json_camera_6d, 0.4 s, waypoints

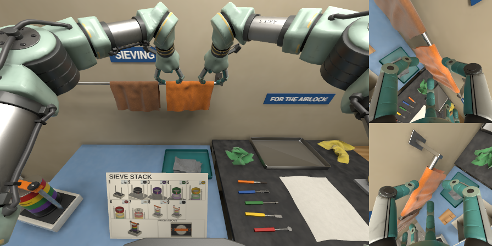R 117 -200 589, 0 27 96, 0 96 -27, 55, tips 0 -36 147, 31 18 147, -31 17 146. L -62 -201 589, 0 27 96, 1 -96 27, 55, tips 0 35 147, 31 -18 147, -31 -17 146. Base. Head 0 36. Camera 1555, 0 -81 -59
{"right": {"position": [0.117, -0.200, 0.589], "rotation": [1.000, -0.004, -0.001, 0.003, 0.963, -0.271], "gripper": 0.055, "thumb": [0.000, -0.036, 0.147], "index": [0.031, 0.018, 0.147], "middle": [-0.031, 0.017, 0.146]}, "left": {"position": [-0.062, -0.201, 0.589], "rotation": [-1.000, -0.009, 0.005, 0.010, -0.964, 0.266], "gripper": 0.055, "thumb": [0.000, 0.035, 0.147], "index": [0.031, -0.018, 0.147], "middle": [-0.031, -0.017, 0.146]}, "base": [0.000, 0.000, 0.000], "head": [0.001, 0.627]}

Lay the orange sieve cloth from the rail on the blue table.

{"right": {"position": [0.117, -0.206, 0.595], "rotation": [1.000, 0.002, -0.008, -0.003, 0.967, -0.255], "gripper": 0.056, "thumb": [0.000, -0.036, 0.147], "index": [0.031, 0.018, 0.147], "middle": [-0.031, 0.017, 0.146]}, "left": {"position": [-0.061, -0.206, 0.595], "rotation": [-1.000, -0.004, 0.007, 0.005, -0.967, 0.254], "gripper": 0.055, "thumb": [0.000, 0.035, 0.147], "index": [0.031, -0.017, 0.146], "middle": [-0.031, -0.018, 0.146]}, "base": [0.000, 0.000, 0.000], "head": [0.001, 0.625]}
